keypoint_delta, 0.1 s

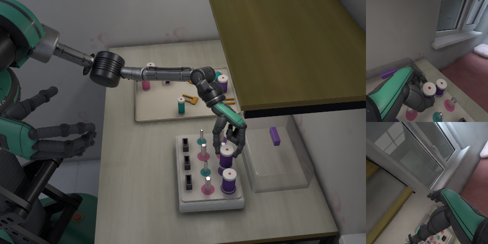R -207 440 465, 72 16 67, 67 10 -74, 96, tips 15 -12 123, 21 106 124, 4 106 125, -13 107 122, -28 104 102. L 101 809 677, -18 76 -62, -96 -1 26, 20, tips 14 -23 124, 15 -70 125, 6 -45 63, -10 -43 56, -22 -42 51. Base. Camera 946, -2 71 70, 100 3 0

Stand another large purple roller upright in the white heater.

R500500500 L500519500514500496485500504t502488497i501511497m500501500r500501500l500500500 B500500500
